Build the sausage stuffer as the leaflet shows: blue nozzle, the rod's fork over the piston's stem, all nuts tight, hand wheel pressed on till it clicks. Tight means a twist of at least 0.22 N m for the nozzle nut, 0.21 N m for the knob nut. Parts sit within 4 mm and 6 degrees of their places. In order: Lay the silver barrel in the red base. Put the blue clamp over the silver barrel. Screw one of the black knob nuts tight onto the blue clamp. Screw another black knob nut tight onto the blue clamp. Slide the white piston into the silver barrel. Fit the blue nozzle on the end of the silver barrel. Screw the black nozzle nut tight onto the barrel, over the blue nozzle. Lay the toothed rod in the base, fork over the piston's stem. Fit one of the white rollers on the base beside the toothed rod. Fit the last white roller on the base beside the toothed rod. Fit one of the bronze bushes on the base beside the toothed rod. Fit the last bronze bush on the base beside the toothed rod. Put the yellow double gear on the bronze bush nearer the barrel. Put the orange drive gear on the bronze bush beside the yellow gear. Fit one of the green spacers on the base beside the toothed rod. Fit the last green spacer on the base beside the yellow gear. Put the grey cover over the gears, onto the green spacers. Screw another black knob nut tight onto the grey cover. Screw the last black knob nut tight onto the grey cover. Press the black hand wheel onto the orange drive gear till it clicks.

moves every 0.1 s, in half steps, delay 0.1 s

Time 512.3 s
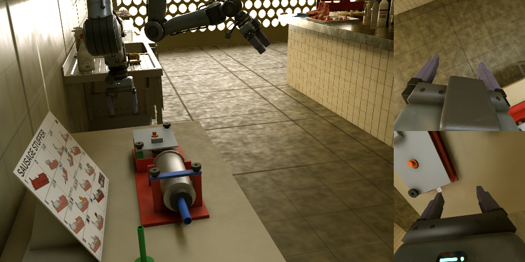C521 R426624608505600493400505499078e434541527 L568580671562577485465510407094e453561712

hold
hold
hold
R491510483501512501503
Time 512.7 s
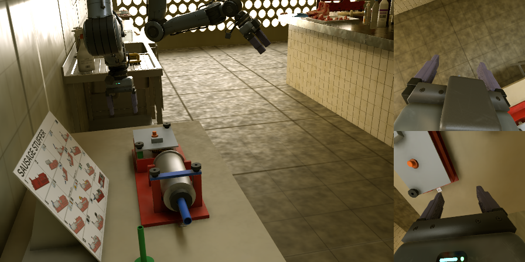C521 R426624608505600493400505499078e434541527 L568580671562577485465510407094e453561712

R479520464503526500505
R467530442503538500500
R462540429504548501509
R454544424504554501500e465466461
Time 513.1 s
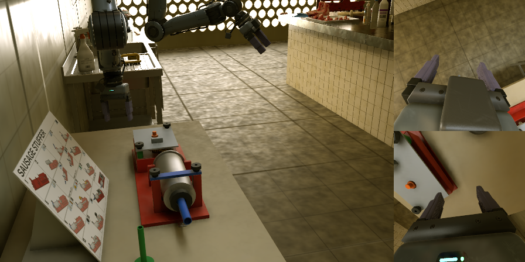C521 R418632595502600494405504532087e438535521 L568580671562577485465510407094e453561713

R451542424506556500503e415466459
R451542424506554500500e387460460
R454542421506552500503e389456469
R458544422506552500500e407460479
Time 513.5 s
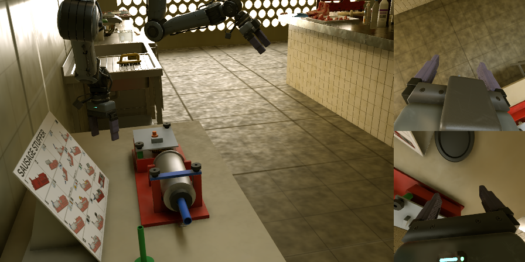C521 R408641577500600498427502568093e417527513 L568580671562577485465510407094e452561712

R461546430506548500500e440472488
R475540454503532500500
R489532479500514500500
R497518497501504501500
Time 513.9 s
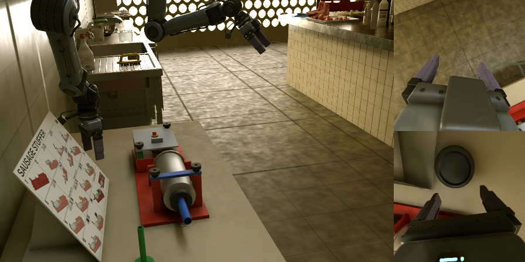C521 R403649569500600499442501581093e409525513 L568580671562577485465510407094e453561712

R500506500
hold
hold
R497518494500498500500
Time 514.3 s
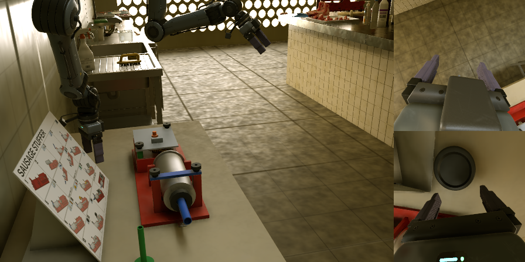C521 R403650569500600500442500581093e409525513 L568580671562577485465510407094e453561712

R495538487
R495544490500498500500
R496540496
R494530495
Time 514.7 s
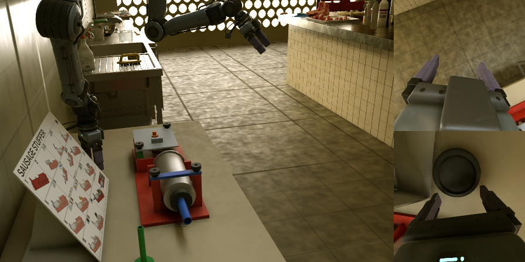C521 R402659567500600500441500581093e410530516 L568580671562577485465510407094e453561712

R493516493
R491508492
R491504495
R494502497
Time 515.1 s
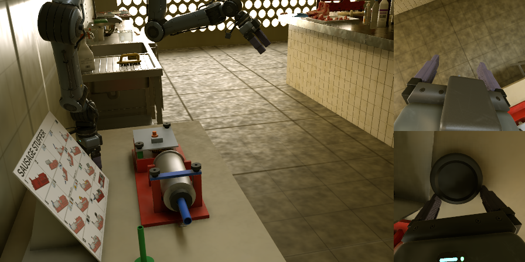C521 R401661565500600500441500581093e410531517 L568580671562577485465510407094e453561712

hold
R499500499
R500500500500498500485
hold
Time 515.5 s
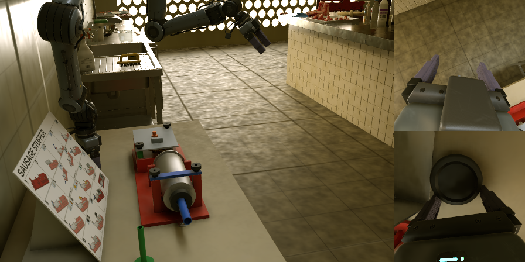C521 R400661565500600500440500580093e410531517 L568580671562577485465510407094e453561712

hold
hold
hold
hold
R500484503
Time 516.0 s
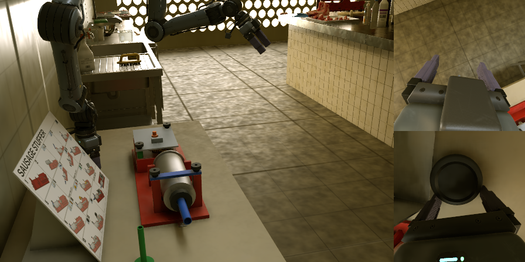C521 R400661565500600500440500580092e410531517 L568580671562577485465510407094e453561712

R500464506
R502442507500502497500e492464476
R509424511501504496500e489454471
R515412517503504494500e485446469
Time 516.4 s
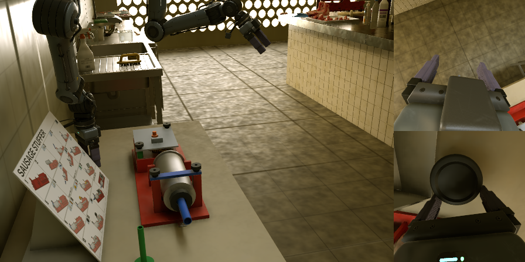C521 R401649567501600500442500581092e408524512 L568580671562577485465510407094e453561712

R522406521504504493500
R530408523505506491500
R545416526507506490500
R563432529507506490500
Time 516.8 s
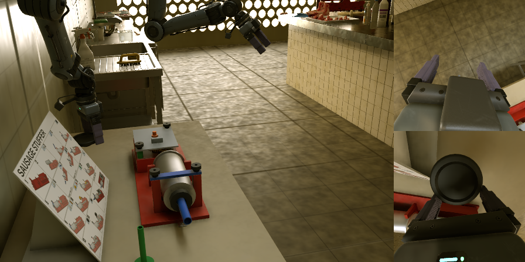C521 R408629572507600504445500583092e403512507 L568580671562577485465510407094e453561712

R580452532505508491500
R590472533504508490500
R596488532505506491500
R597496531505506491500e541524503
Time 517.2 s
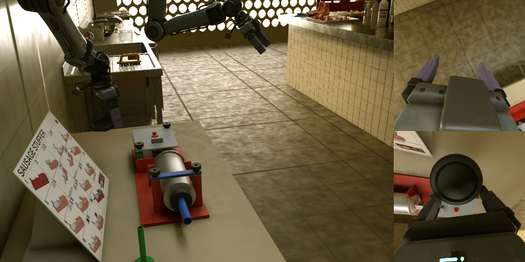C521 R430622580516598508450501587092e407512506 L568580671562577485465510407094e453561713

R597498531505506491500
R597498531505506491500
R596500530504506493500
R594508528504506493500
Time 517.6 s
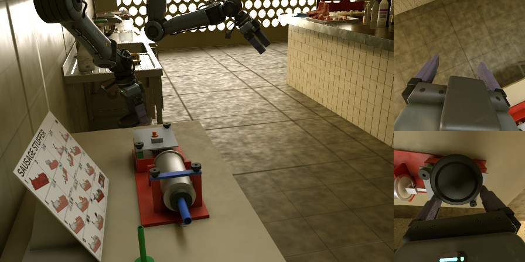C521 R449622586521597510454501589092e416519508 L568580671562577485465510407094e453561713

R586514526505504494500
R551522515503502497500e537526513
R520526505
R503516503
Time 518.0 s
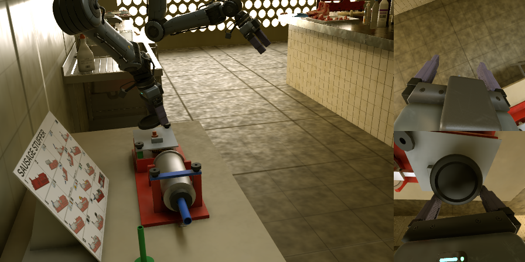C521 R461627590525596512456500590092e424525511 L568580671562577485465510407094e453561713

R500504500
hold
hold
hold
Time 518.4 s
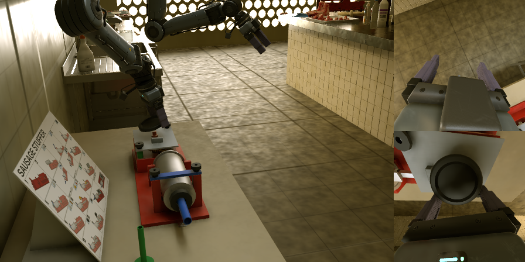C521 R461627590525596512456500590092e424525511 L568580671562577485465510407094e453561712

hold
hold
R499500499
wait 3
R497502500
R496506502
R496508502
R497510500
